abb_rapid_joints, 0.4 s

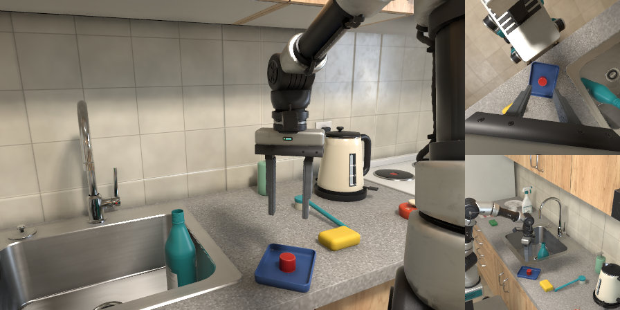R joints 55 7 44 111 -6 64 -145, 407 -95 139, 0 0 -100, 68 73 0, 57. Torso joints 156. Camera -97 255 392, 89 -40 -22, -41 -91 -2
MoveAbsJ [54.6,7.0,44.0,110.8,-5.5,64.2,-145.3], vmax, fine, tool0;
g_MoveTo 56.5;
Set_torso [156.3];

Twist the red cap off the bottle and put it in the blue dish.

Stop;
